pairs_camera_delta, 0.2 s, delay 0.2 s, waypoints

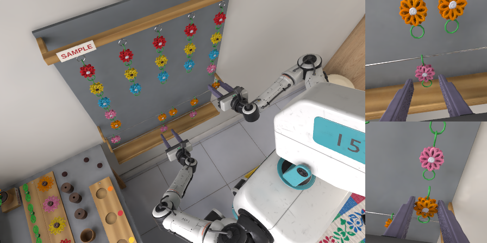R 155 -173 1141, -45 -53 72, 87 -43 23, 45. L -81 70 1308, -45 -53 72, 87 -43 23, 52. Base. Camera 1190, 0 -47 -88

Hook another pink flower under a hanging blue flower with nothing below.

R: position x=-1 y=-3 z=-3 rotation rx=-0.3 ry=-0.4 rz=+0.5 grip=-2 | L: position x=-2 y=+2 z=+5 rotation rx=+0.2 ry=+0.5 rz=+0.3 | base forward=+0 left=+0 turn_left=+0.0
